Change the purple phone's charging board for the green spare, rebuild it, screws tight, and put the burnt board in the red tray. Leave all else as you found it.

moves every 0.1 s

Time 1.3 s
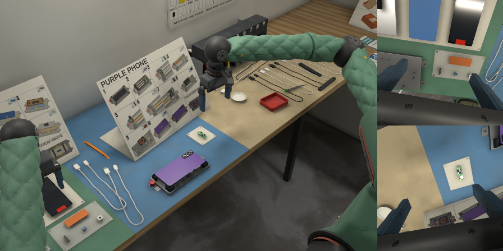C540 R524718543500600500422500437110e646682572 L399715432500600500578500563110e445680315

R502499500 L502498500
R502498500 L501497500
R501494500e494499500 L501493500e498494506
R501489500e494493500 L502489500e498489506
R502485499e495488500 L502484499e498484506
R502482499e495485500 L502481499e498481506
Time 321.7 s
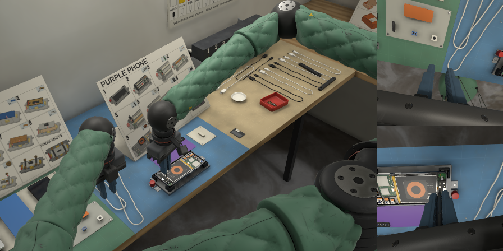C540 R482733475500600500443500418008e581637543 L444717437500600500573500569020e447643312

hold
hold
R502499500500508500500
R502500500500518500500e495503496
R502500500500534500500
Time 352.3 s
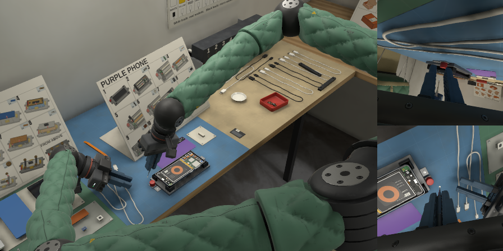C540 R470728473470595497421473445008e584636546 L454742469585553505494500600014e442671350

R507497502507475495500
R507498502505474495500
R507499501504474495500
R508499502504474495500
R507499502504474495500
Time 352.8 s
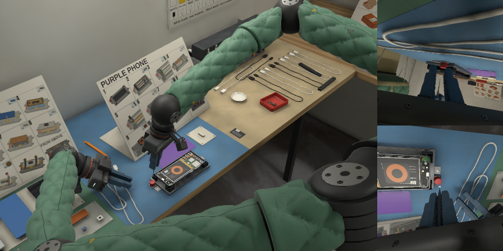C540 R473728474481598495456487411008e583634545 L454742469585553505494500600014e442671350

R507500502505474494500
R507500502505474494500
R508500502504474495500
R508500503504473495500
R507500503504474495500
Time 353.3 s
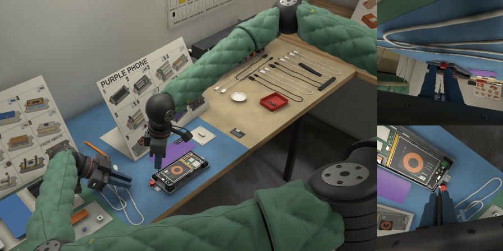C540 R476729475493600496501496400008e581633544 L454742469585553505494500600014e442671350

R506500503504475495500e488501490
R506500502504479496500
R505500501503484497500
R504502501501491498500
R503503501
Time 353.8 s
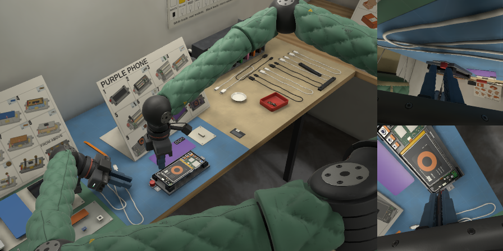C540 R478730476500600500533500406008e579632542 L454742469585553505494500600014e442671350

R502502501
hold
hold
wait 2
R501499500
R501500500
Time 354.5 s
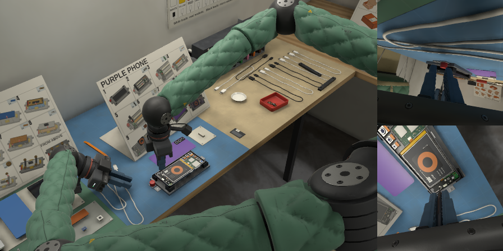C540 R478731477500600500534500406008e579633542 L454742469585553505494500600014e442671350

hold
R502500500
R502500500
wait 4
R501499500
hold
hold
